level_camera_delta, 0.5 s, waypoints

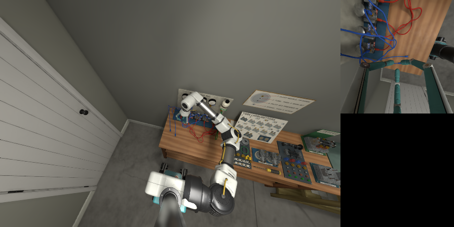R 106 920 475, -5 100 6, -54 3 -84, 23, tips 0 -18 200, 16 9 200, -15 9 200. Base. Camera 1183, 0 86 51, 100 0 0

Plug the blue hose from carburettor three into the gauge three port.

R469527467493423496499t500500500i500500500m500500500 B500500500
